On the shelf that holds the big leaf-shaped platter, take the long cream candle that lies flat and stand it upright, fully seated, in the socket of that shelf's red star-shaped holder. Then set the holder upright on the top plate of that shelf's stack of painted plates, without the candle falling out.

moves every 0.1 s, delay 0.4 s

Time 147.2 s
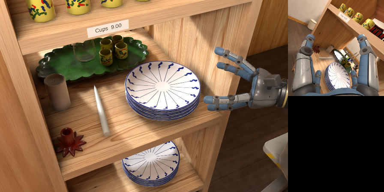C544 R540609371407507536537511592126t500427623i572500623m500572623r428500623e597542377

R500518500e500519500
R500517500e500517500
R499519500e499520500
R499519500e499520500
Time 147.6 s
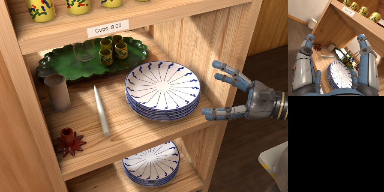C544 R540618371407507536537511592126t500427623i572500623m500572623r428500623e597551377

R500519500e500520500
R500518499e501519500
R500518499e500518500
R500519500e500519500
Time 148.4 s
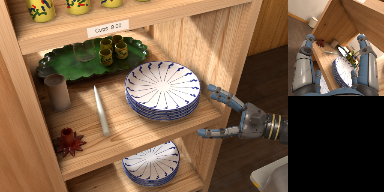C544 R540634371407507536537511592126t500427623i572500623m500572623r428500623e597567377

R500519500e500519500
R500520500e500521500
R500519500e500520500
R499518500e499519500
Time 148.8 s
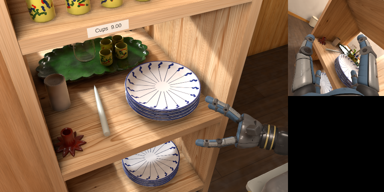C544 R540643371407507536537511592126t500427623i572500623m500572623r428500623e597576376

R499517499e499518500
R500514499e500515499
R500511500e500511499
R500508500e500508499
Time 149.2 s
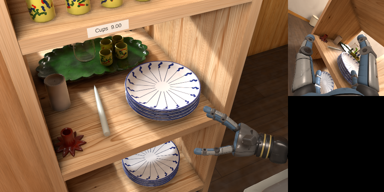C544 R540651371407507536537511592126t500427623i572500623m500572623r428500623e597585376

hold
R500501500
hold
hold
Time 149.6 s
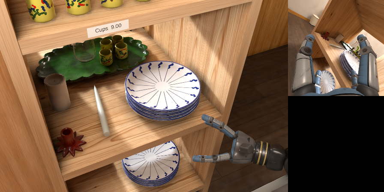C544 R540658371407507536537511592126t500427623i572500623m500572623r428500623e597591376

hold
R497501504497499498500t500510500i488500500m500488500r512500500
R494502509493497497500t500512500
R491502512489496496500t500511499i489500499m500489499r511500499
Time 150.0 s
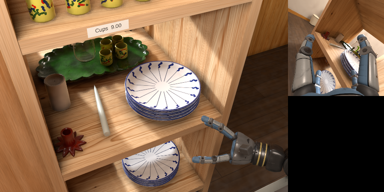C544 R540659371407507536537511592126t500427623i572500623m500572623r428500623e597592376

R489502515486496494500t500508499i490500499m500490499r510500499
R487501517483497493500t500506500i489500500m500489500r511500500
R486499517482498494500t500506500i488500500m500488500r512500500
R485498516482500494500t500506500i488500500m500488500r512500500
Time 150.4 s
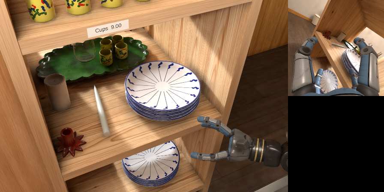C544 R538660373406512533535516592111t500437624i562500624m500562624r438500624e595589376

R484497516483501494500t500507500i488500500m500488500r512500500
R484496514483501494500t500508500i489500500m500489500r511500500
R484495513482502493500t500508500i495500500m500495500r505500500
R484495512482503493500t500509500i495500500m500495500r505500500
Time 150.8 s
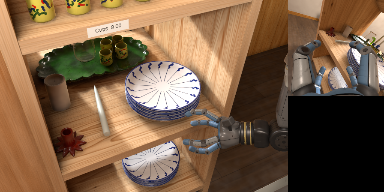C544 R533661380407527524533536587091t500445623i550500623m500550623r450500623e587578372

R483495511482504493500t500510500
R482495510483505493500t500508499i486500497m500486497r514500497
R482495509484505493500t500504500i499500500m500499500r501500500
R482495508484506492500t500510498i487500497m500487497r513500497
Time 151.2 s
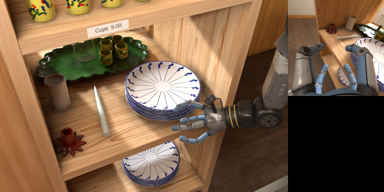C544 R526660386411542516539554575072t500455623i539500623m500539623r461500623e580569366

R482496508484507492500t500500501i505500501m500505501r495500501
R482497508485508491500i505500501m500505501r495500501
R481497509486509491500t500496501
R480497509487510491500
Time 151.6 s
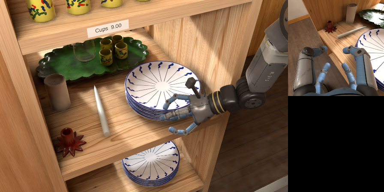C544 R518658390416554510549566556056t500463623i532500622m500532622r468500622e574564361

R479498510488511490500
R478499511489512490500
R476499511490513490500
R474500511491515491500
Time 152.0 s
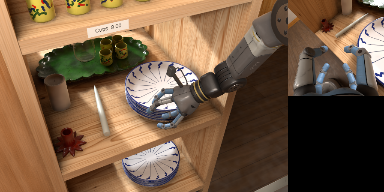C544 R510658394426566506564569535059t500464623i536500623m500536623r464500623e568562357

R472501512492516491500
R470503511494516492500
R469504510495517493500
R470505508496518493500
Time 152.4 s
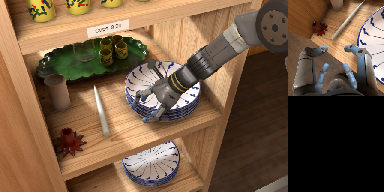C544 R500658399438578506578561512060t500464623i536500623m500536623r464500623e562563355

R473507506497518493500
R478507504498517494500
R484507503498516494500
R489505503500514495500
